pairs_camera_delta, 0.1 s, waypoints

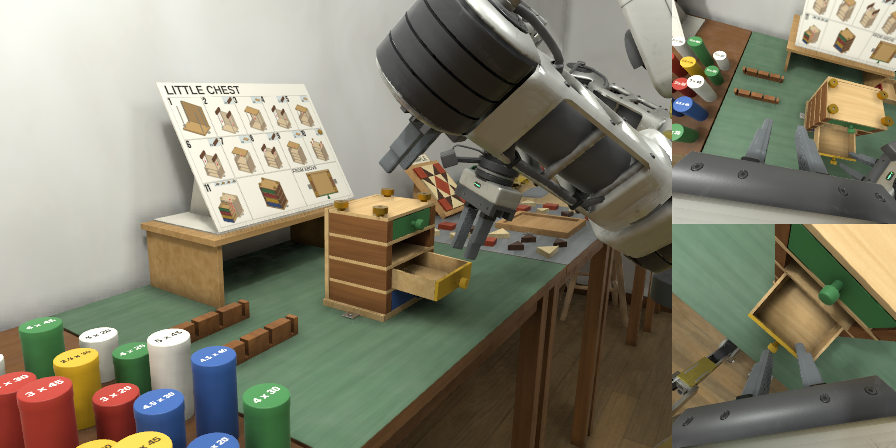R 217 38 941, -31 91 28, -30 -37 88, 32. L 83 -85 741, -54 63 56, 60 -19 78, 32. Base. Camera 383, 0 -97 -23

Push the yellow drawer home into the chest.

R: position x=+0 y=+2 z=-4 rotation rx=-0.9 ry=+7.8 rz=+7.1 | L: position x=+0 y=+0 z=+0 rotation rx=+0.4 ry=-0.1 rz=+0.0 | base forward=+0 left=+0 turn_left=+0.0
